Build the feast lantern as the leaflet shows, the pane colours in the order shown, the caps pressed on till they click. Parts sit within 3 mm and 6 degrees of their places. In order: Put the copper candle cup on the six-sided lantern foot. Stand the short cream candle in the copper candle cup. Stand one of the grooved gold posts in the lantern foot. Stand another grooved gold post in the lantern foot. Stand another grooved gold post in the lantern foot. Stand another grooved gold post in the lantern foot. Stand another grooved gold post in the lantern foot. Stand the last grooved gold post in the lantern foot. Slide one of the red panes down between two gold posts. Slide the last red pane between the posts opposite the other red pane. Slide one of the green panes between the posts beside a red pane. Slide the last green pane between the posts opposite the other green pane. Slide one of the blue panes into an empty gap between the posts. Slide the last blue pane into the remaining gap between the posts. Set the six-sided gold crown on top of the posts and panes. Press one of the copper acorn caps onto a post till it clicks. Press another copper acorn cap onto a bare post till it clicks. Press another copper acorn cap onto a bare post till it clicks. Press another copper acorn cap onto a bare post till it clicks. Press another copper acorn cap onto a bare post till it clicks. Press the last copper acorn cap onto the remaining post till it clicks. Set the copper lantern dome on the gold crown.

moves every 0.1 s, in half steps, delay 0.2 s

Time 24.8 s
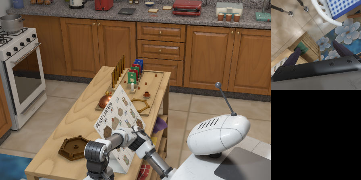C530 R460750478500600500437499423110e494734551

hold
R500498500
R500490500e500490500
R500480500e500480500
R500470500e500470500
R500462500e500462500
R500454500e499456498
R500446500e501452497
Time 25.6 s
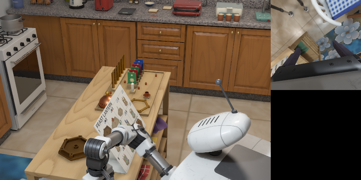C530 R460746478500600499437499423110e494730551

R500452500e501454497
R500458500e500458500
R500460500e500460500
R500458500e500460500
R500460500e500460500
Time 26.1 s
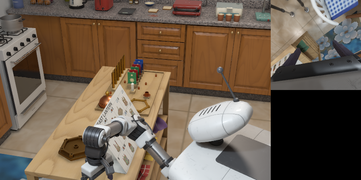C530 R460733478500600499437499423110e494718551

R500460500e500458500
R500462500e501458502
R500458500e500458500
R500460500e500460500
R500458500e500460500
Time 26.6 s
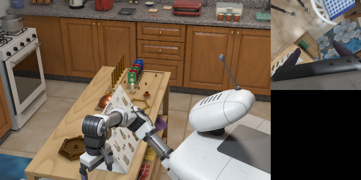C530 R460722478500600499437499423110e494706551

R500460500e500460500
R500458500e500460500
R500462500e500460500
R500462500e501460502
R500460500e500460500
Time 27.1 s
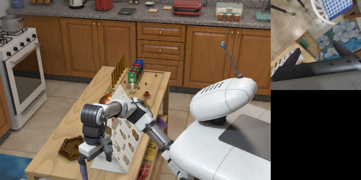C530 R460711478500600499437499423110e494695550

R500460500e500460500
R500460500e500460500
R500460500e500460500
R500462500e500462500
R500464500e500462500
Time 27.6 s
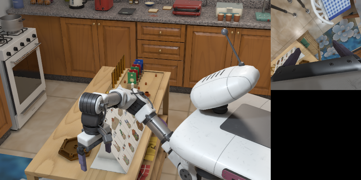C530 R460700478500600499437499423110e494685551

R500468500e499464503
R500476500e499468505
R500486500
hold
hold
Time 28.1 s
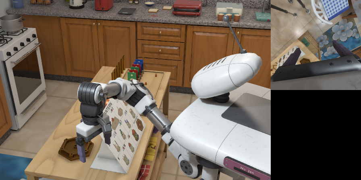C530 R460691478500600500437499423110e494675551

hold
R500498500
hold
E495501
E477505
E448512
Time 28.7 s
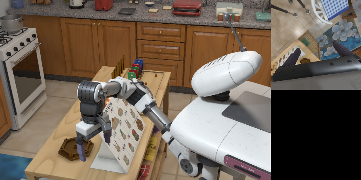C530 R460690478500600499437499423110e494674551

E414519
E384526
E363531
E354533
E358532
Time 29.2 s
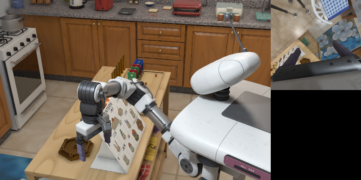C530 R460690478500600500437499423110e494674551

E373528
E400522
E435515
hold
hold
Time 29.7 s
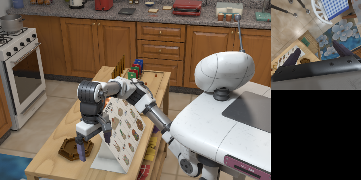C530 R460690478500600500437499423110e494674551

hold
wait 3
E501500
E512502
E537508
E571515
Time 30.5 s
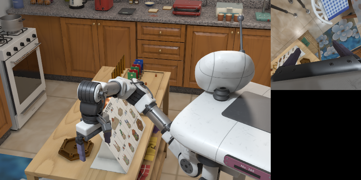C530 R460690478500600500437499423110e494674551

E603523
E624527
E630529
E620527
E594521
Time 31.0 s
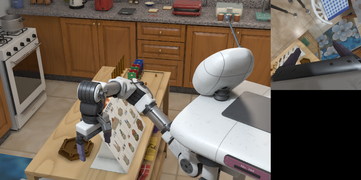C530 R460690478500600500437499423110e494674551

E558513
hold
hold
hold
hold
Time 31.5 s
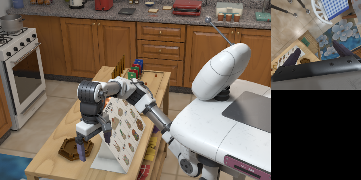C530 R460690478500600500437499423110e494674551

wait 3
B501499500
B501496501
B502493502
B504491504
B505489504
B506486505
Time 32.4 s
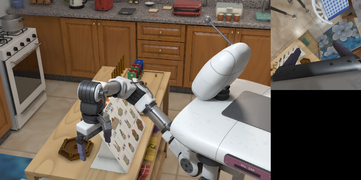C530 R460690479500600500437499422110e494674552

B507483506
B508481507
B509479507
B509477508
B510474510
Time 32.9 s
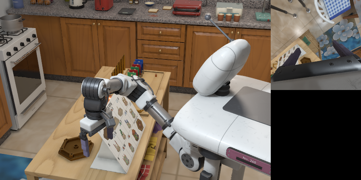C530 R462690485500600500439499421110e495674558

B512472510
B513470511
B513468511
B514466512
B515464513
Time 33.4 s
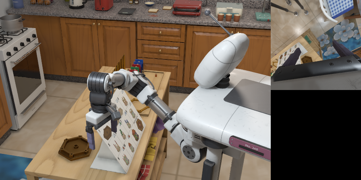C530 R466690495500600500441499419110e496674569

B516463513
B516461514
B516460514
B517459515
B518458515
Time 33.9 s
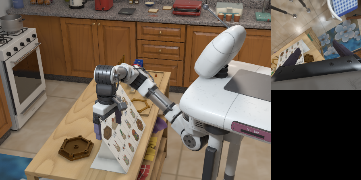C530 R470690509500600500445499416110e496674585

B519457516
B519456516
B519455516
B519454516
B519454516
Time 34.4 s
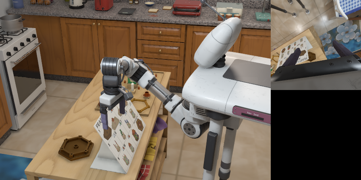C530 R474690525500600500450499413110e496674603

B519454516
B519454516
B519454517
B519454517
B519455516
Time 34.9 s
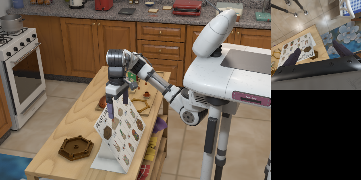C530 R477690543500600499456499410110e495674622

B519455516
B519456516
B518456515
B518457515
B518459515
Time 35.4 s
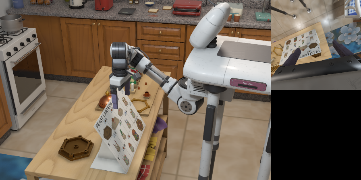C530 R480690561500600499461499408110e492674641

B517460515
B516461514
B515462513
B515464512
B514466512
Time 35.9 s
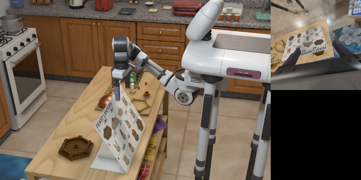C530 R481690578500600499466499406110e489674658

B514468512
B513470511
B512472510
B511473509
B510475509
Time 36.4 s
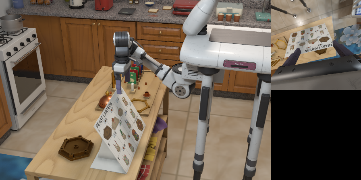C530 R481690591500600499471499404110e485674672

B509478508
B508481507
B507483506
B506486505
B505488504
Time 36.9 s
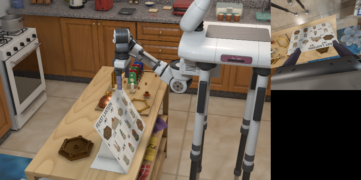C530 R481690601500600499474499404110e482674681

B503490503
B502493503
B502496502
hold
hold
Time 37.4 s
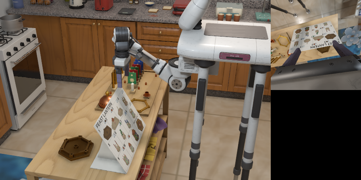C530 R481690606500600499475499403110e481674686

hold
hold
R503506512500504500460
R505514524500508500460
R511524543500514500460
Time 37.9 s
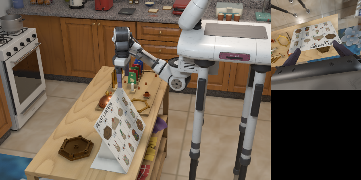C530 R481690606500600499475499403110e481674686

R514534561500520500500
R519544579500526500460
R522550590500530500460
R524552596500532500500e549534603
R524554596501532497500e577516609
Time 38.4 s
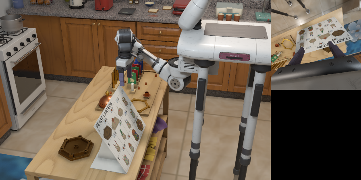C530 R484698619499600499461499408076e484679701

R524554596501532497500e588516604
R524552596502532499500e598518598
R523552594500532500500e608520590
R523554594500532500500e622518582
R523554594501532497500e626522571
